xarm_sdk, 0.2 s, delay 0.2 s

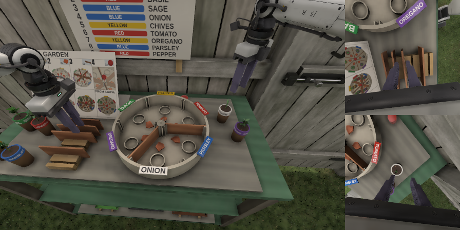R 593 -309 200, 0 0 -100, 49 -87 0, 49. L 513 316 115, 0 -2 -100, -99 14 0, 22. Base. Head -5 46. Camera 150 -7 523, 69 -6 -72, -9 -100 0
right.set_servo_cartesian([593.4, -308.8, 199.9, -179.9, 0.2, 29.6])
right.set_gripper_position(324)
left.set_servo_cartesian([512.6, 315.9, 115.4, -179.8, -0.9, -98.0])
left.set_gripper_position(145)
base.move(0.0, 0.0, 0.0)
head.move(-5.1, 46.0)

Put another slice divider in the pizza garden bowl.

right.set_servo_cartesian([593.6, -308.9, 199.8, -179.9, 0.2, 29.6])
left.set_servo_cartesian([512.8, 353.3, 111.3, -179.8, 0.1, -98.0])
